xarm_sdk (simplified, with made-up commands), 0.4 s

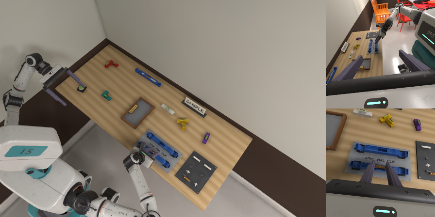R 461 -340 65, 59 -11 -80, -17 -98 0, 37. L 452 126 363, -10 -86 -51, -99 10 2, 128. Base. Camera 95 -633 1439, 41 24 -88, 48 -87 -2
right.set_servo_cartesian([461.4, -340.3, 65.0, 179.8, -36.9, -9.9])
right.set_gripper_position(248)
left.set_servo_cartesian([451.8, 125.8, 363.3, 178.3, -59.4, -94.5])
left.set_gripper_position(850)
base.move(0.0, 0.0, 0.0)

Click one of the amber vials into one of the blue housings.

right.set_servo_cartesian([461.5, -341.9, 52.2, 180.4, -37.1, -10.2])
right.set_gripper_position(229)
left.set_servo_cartesian([451.7, 125.8, 363.1, 178.3, -59.5, -94.5])
base.move(0.3, 0.0, 0.0)
